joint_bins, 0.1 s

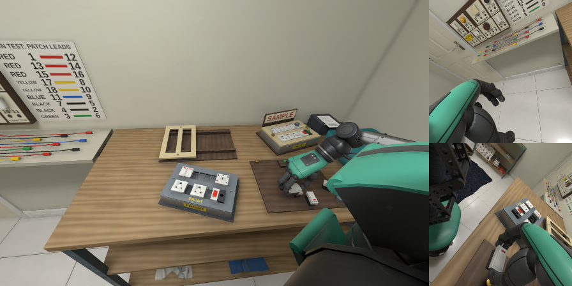R joints 90 126 -107 114 123 -67 -90, 216 -461 101, 0 0 -100, 43 90 0, 41, tips 15 19 124, 24 75 125, 6 75 125, -10 41 58, -21 40 52. L joints 60 108 -50 104 101 -58 0, 424 520 298, 0 0 -100, -100 0 0, 55, tips 15 -12 124, 24 -81 126, 6 -82 125, -10 -40 66, -21 -39 60. Torso joints 333. Base. Head -35 37. Camera 108 -50 552, 62 -46 -63, -58 -82 3

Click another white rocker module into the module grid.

128 125 128 132 125 139 145 69 128 128 128 128 128 128 128 128 128 128 128 128 128 128 128 128 128 128 128 128 128 128 146 128 128 128 128 128 128 128 128 128 128 128 128 128 128 128 128 128 128 128 128 128
